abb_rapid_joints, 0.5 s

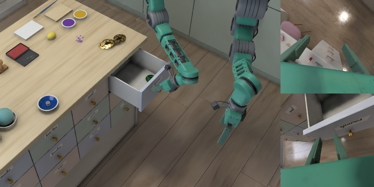R joints -61 -23 35 71 80 154 -94, 232 -71 135, 20 -69 -69, -96 0 -28, 34. L joints 25 -17 89 48 136 142 -144, 475 406 433, 22 -10 -97, -91 -37 -17, 104. Torso joints 363. Base. Camera 1396 652 1694, -53 -37 -76, -59 80 2
T_ROB_R: MoveAbsJ [-61.0,-22.5,34.8,71.2,80.3,154.1,-93.9], vmax, fine, tool0;
T_ROB_R: g_MoveTo 34.4;
T_ROB_L: MoveAbsJ [24.7,-16.9,88.9,47.8,135.6,142.3,-144.3], vmax, fine, tool0;
T_ROB_L: g_MoveTo 104.0;
Set_torso [363.1];
Set_base [0.0,0.0,0.0];

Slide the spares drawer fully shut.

T_ROB_R: MoveAbsJ [-70.4,-25.1,27.6,73.3,84.2,154.1,-79.4], vmax, fine, tool0;
T_ROB_L: MoveAbsJ [24.7,-17.0,88.8,47.9,135.7,142.3,-144.2], vmax, fine, tool0;
Set_base [-0.1,0.2,0.0];
